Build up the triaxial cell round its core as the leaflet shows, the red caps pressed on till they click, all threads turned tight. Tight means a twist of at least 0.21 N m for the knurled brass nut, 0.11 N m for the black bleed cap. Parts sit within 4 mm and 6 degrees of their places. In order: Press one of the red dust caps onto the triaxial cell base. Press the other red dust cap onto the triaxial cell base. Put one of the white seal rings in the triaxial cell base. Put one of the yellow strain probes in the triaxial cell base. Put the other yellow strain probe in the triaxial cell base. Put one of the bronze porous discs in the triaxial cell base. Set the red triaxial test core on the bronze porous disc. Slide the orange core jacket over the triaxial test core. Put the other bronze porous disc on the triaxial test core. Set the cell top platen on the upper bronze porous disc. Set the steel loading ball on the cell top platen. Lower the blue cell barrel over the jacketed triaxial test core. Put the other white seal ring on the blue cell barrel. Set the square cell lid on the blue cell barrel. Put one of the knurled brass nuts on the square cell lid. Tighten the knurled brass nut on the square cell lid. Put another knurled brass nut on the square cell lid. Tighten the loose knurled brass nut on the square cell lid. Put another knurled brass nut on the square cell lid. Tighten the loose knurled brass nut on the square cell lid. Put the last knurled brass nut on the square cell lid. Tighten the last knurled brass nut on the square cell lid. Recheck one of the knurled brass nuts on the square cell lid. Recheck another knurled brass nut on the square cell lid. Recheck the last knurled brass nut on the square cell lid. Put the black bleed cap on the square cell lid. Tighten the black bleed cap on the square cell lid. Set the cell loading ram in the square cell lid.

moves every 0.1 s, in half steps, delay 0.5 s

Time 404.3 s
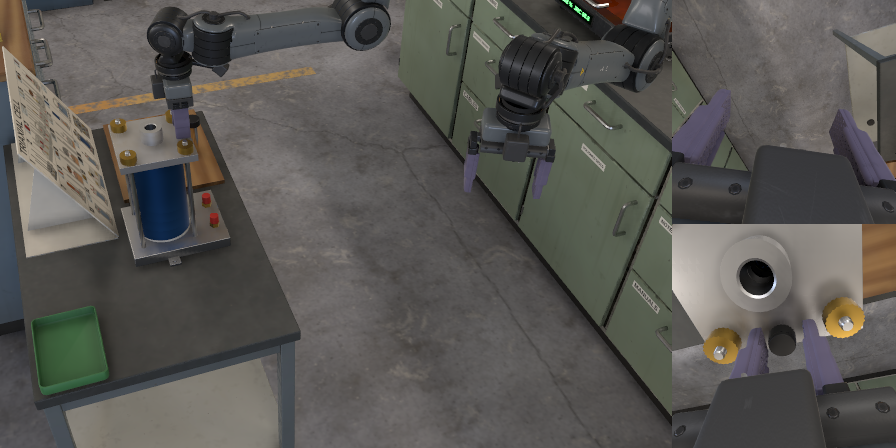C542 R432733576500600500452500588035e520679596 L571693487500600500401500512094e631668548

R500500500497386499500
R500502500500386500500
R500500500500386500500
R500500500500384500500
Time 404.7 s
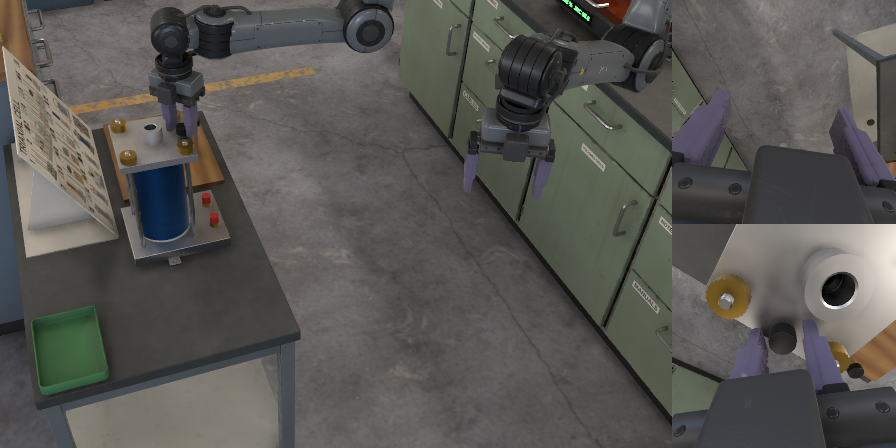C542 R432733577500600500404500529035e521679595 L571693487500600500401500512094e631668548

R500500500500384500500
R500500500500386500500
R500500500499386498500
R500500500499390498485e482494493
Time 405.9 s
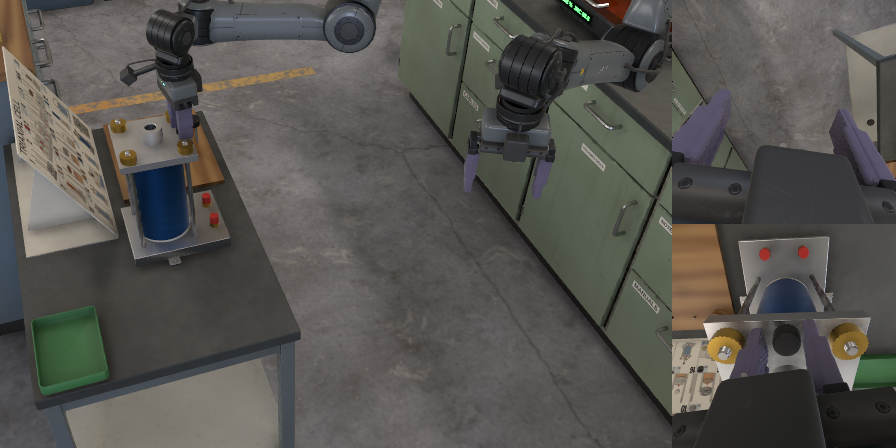C542 R432734576500600500547500412026e514677590 L571693487500600500401500512094e631668548

R497500503503610501500
R499500503503610501500
R499500503501610502500
R499500503502610499500
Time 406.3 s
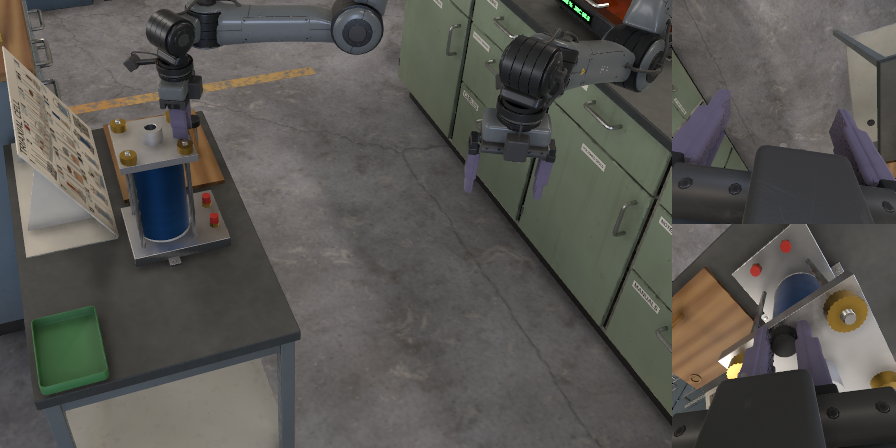C542 R432734576501600500482500402024e517678591 L571693487500600500401500511094e631668548

R499500503502608499500
R499498503503608501500
R499498503502608499500
R499498503500608500500
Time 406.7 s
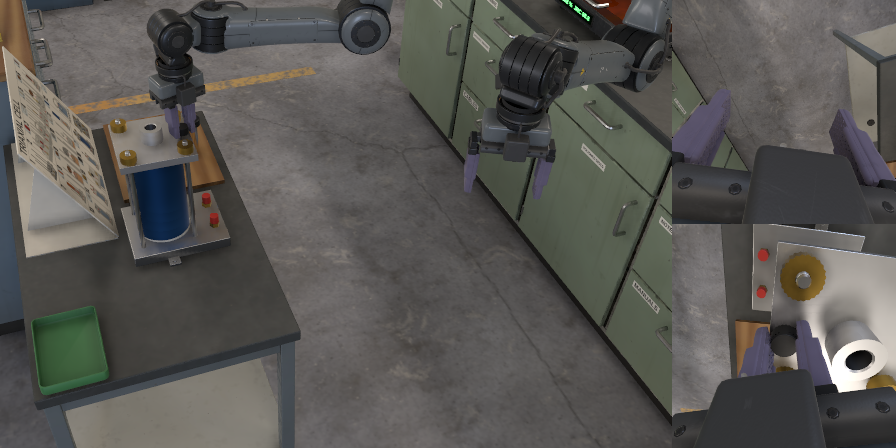C542 R432734576501600500415500448024e520679593 L571693487500600500401500512094e631668548

R499498503501608502500
R499498503500608500500
R499500503500606500500
R497500503502606499500
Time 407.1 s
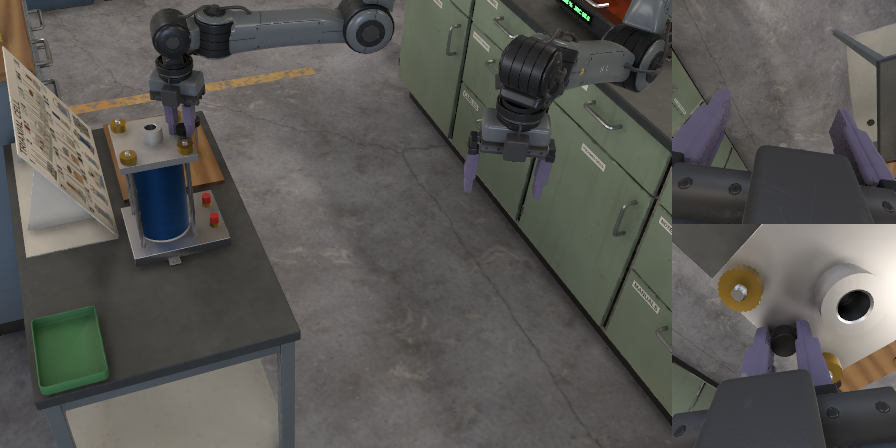C542 R432734576500600500408500538024e520679595 L571693487500600500401500512094e631668548

R497500503502608499500
R497500503500608500500
R497500503500608500500
R497500503503604501511
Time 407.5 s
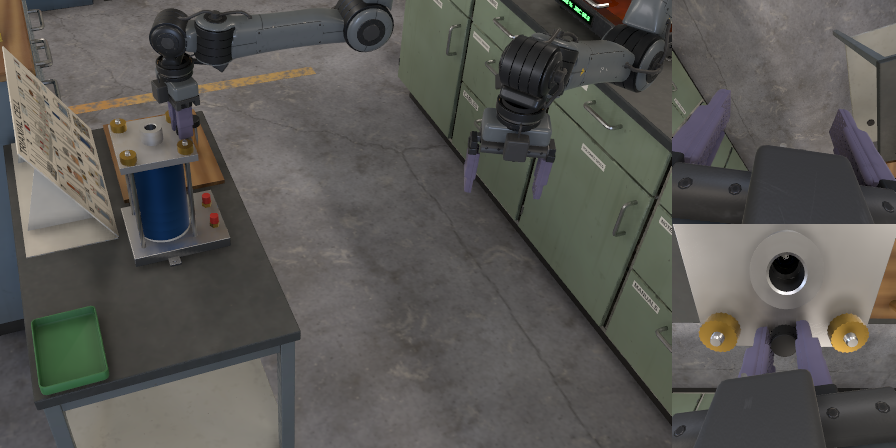C542 R432734576500600500466500594024e519679596 L571693487500600500401500512094e631668548

R497500503503578501500
R497500503500546500500e482494499
R497498503500522500500
hold
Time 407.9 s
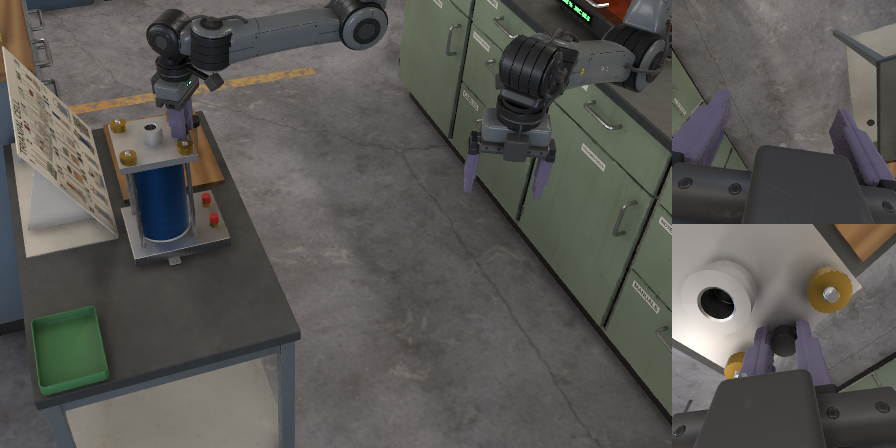C542 R432734576501600499546500589024e515678596 L571693487500600500401500512094e631668548

hold
hold
hold
hold
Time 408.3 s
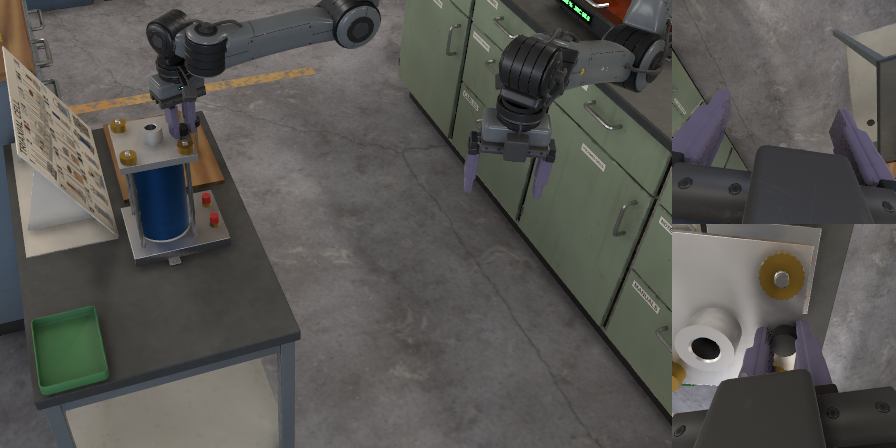C542 R432734576500600500583500556024e513677596 L571693487500600500401500512094e631668548

R502500499500454500500
R502500499500408500500
R501502502500392500500
R500500500500392500500
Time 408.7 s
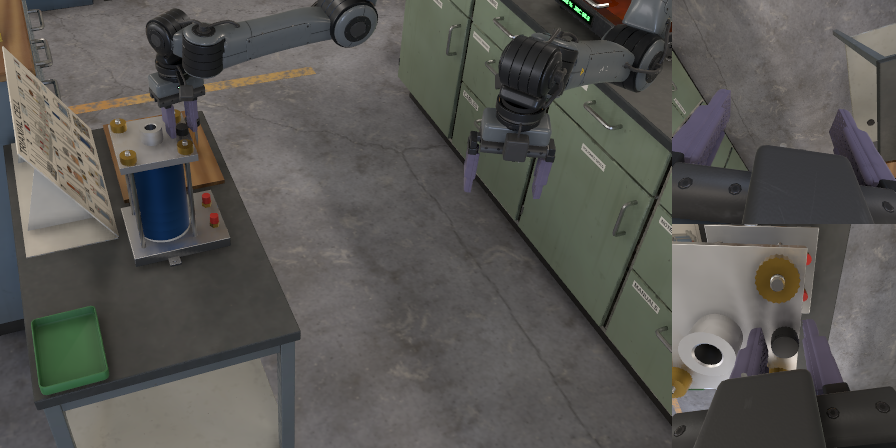C542 R432734577500600500584500554035e512677596 L571693487500600500401500512094e631668548

R500500500500392500500
R500500500500392500500
R500500500498394501500
R500500500498394501500
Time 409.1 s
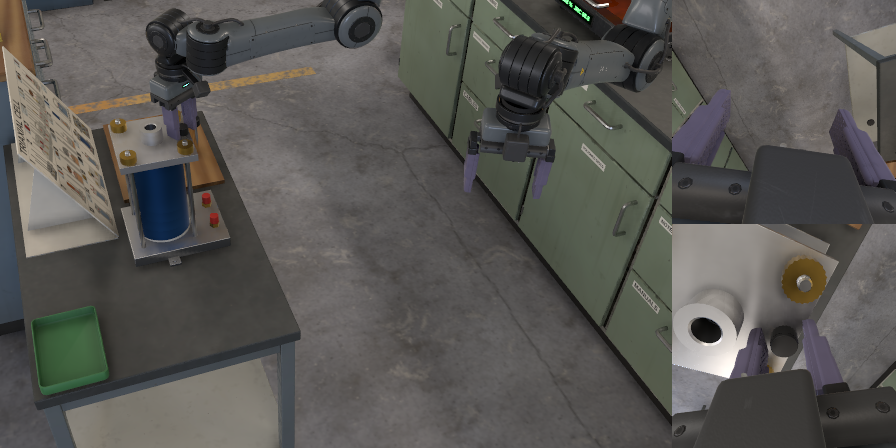C542 R432734577500600500543500590035e515678596 L571693487500600500401500512094e631668548

R500500500500392500500
R500500500500392500500
R500500500500392500500
R500500500500392500500
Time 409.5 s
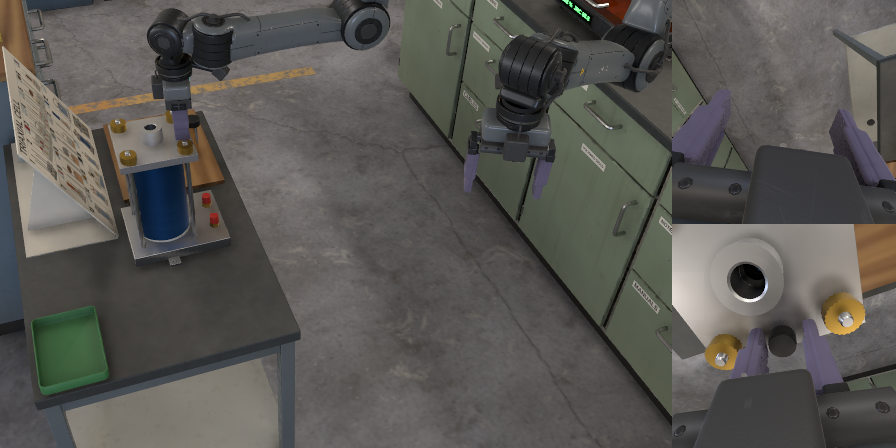C542 R432734576500600500462500593035e519679596 L571693487500600500401500512094e631668548

R500498500500394500500
R500500500499394498500
R500500500499392498500
R499500498498392501500
